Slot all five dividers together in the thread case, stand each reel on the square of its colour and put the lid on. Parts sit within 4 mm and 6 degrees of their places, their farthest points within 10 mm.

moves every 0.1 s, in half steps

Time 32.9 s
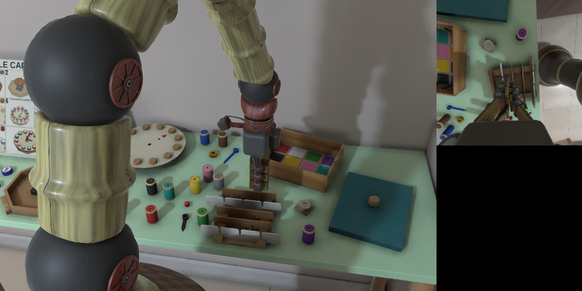C538 R515681448500600500473500404000e488526393

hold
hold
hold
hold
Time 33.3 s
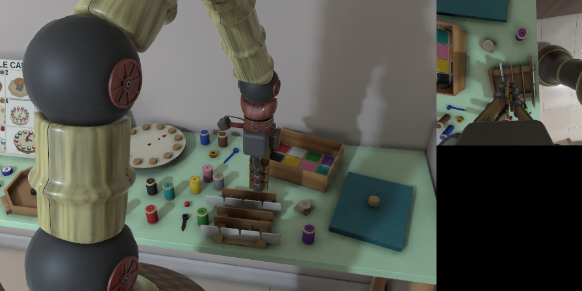C538 R515681448500600500473500404000e488526393

hold
R486506479500498500518
R471516456500494500500
R456524433500492500500
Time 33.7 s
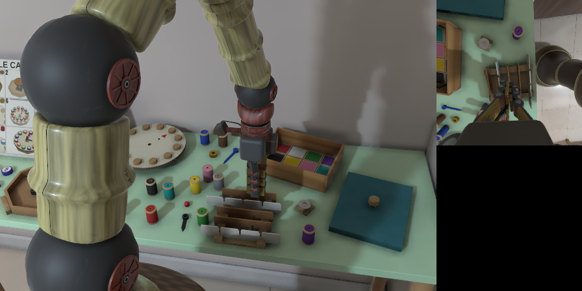C538 R512683443500600499475499403000e487526392

R453526428501490498500
R458524437500492500500
R471516456500494500500
R486506479
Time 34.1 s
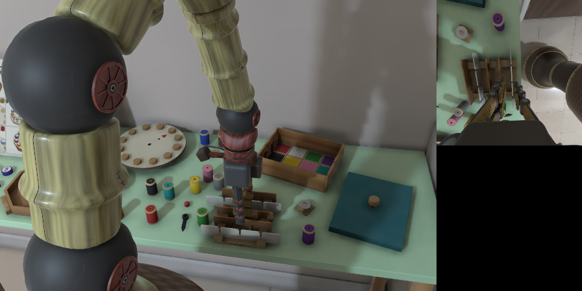C538 R504688431500600500480500402018e485525389

R496500492
hold
hold
R498514496
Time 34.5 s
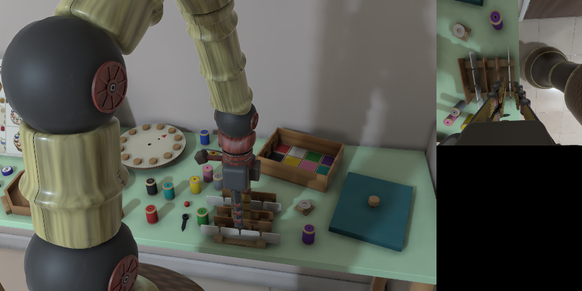C538 R503689430500600500481500402018e485525389

R499530494500500503500
R498542496
R500542497500500500482
R500530497
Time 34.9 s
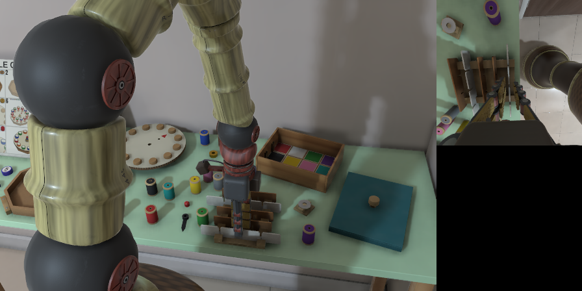C538 R503697430499600500481499402018e487531394

R500514497
hold
R500498497
hold
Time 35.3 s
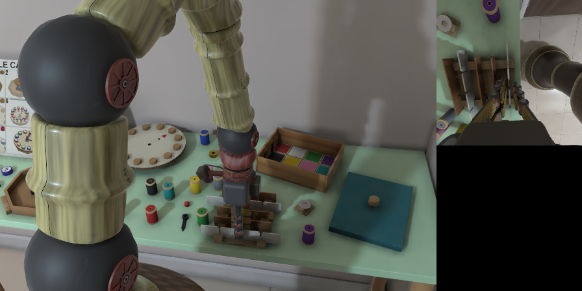C538 R503699429499600500481500402009e488533395

hold
hold
hold
hold
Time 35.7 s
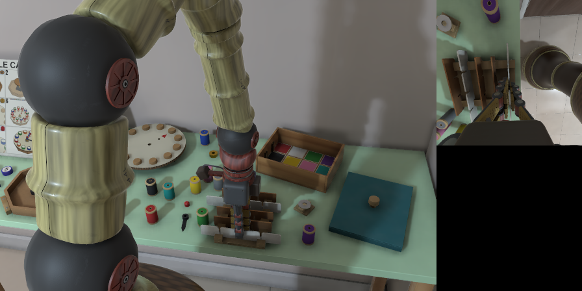C538 R503700429499600500481500402002e488533395

R500488497
R500478497
R501464498
R502454501
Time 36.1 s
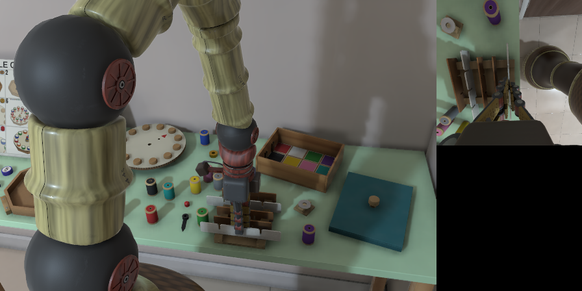C538 R503696429500600500481500402002e487530393

R506440508
R516432521500502500500
R533442548500508500500
R550462575499510502500
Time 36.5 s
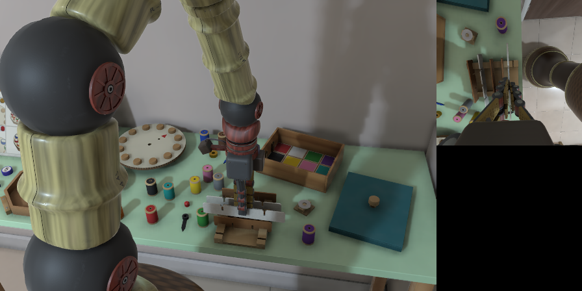C538 R506683435500600500478500402002e485523388

R560484588499510502500
R565498592500512500500
R563504590501512498500
R561502589504512498500
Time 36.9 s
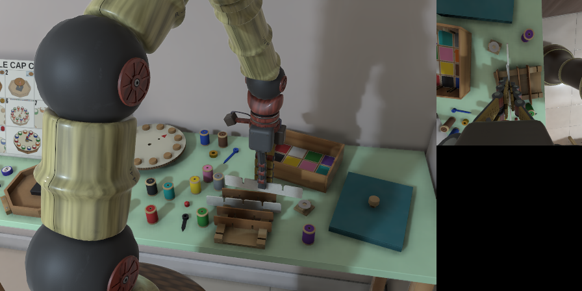C538 R520682455499600499470498405002e491530397

R560500588504512498500
R561500589501512498500
R560502591501512498500
R560504591501512498500
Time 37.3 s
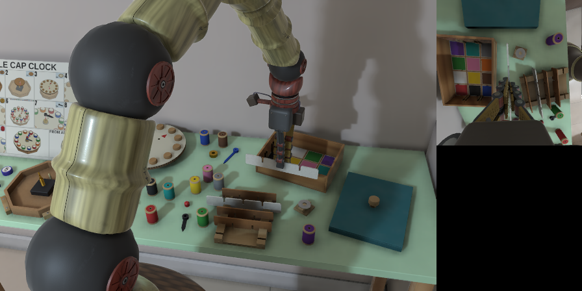C538 R533683475499600499462499408002e498542407

R557502585503512500500
R552502576503510500500
R540500556504508498500
R526498537
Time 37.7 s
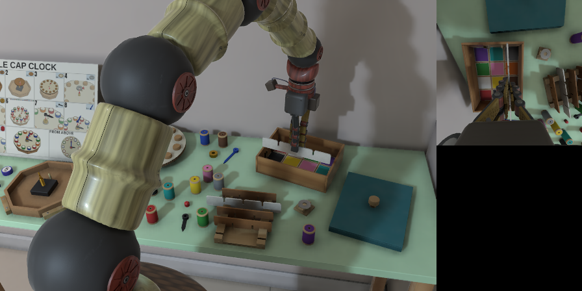C538 R544684491498600499455499411002e504554415

R512496517501502498500
hold
hold
hold
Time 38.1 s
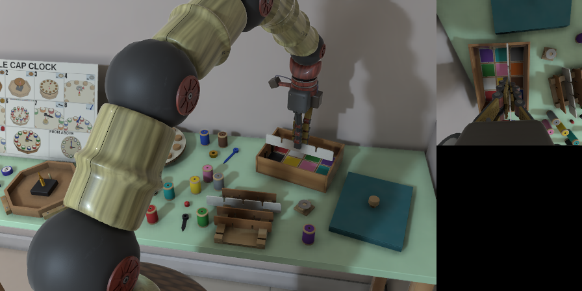C538 R545684494499600500454499411002e504556416

R498496499
hold
hold
R497496497
hold
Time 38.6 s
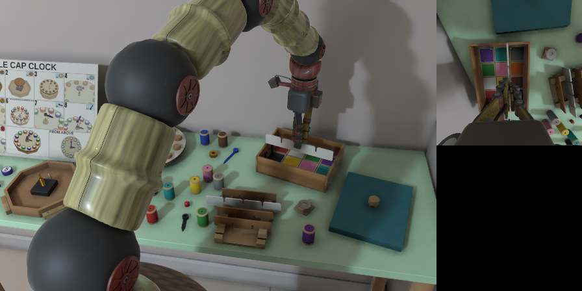C538 R545684494499600500454499411002e504556416

hold
hold
R498506496
R498516493501500498500
R498524493
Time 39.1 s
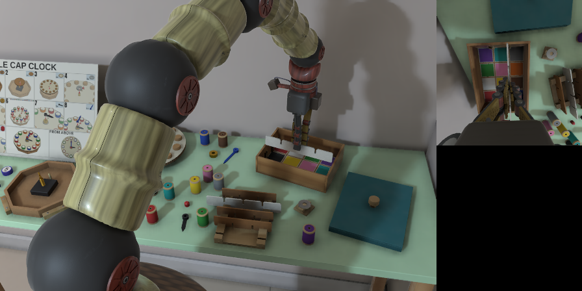C538 R545686493499600500454500411002e504557416

R498528496
R498532496
R500534497
R498532499
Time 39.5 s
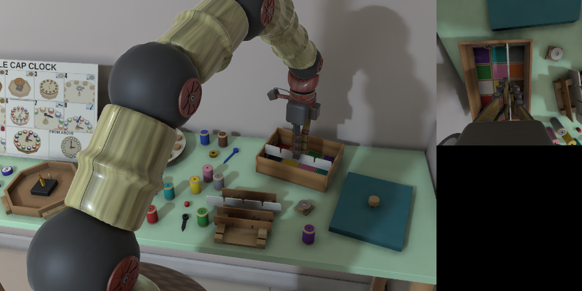C538 R545694493499600500454500411002e505561418

R500530497
R498526496
R498516499
R498506499
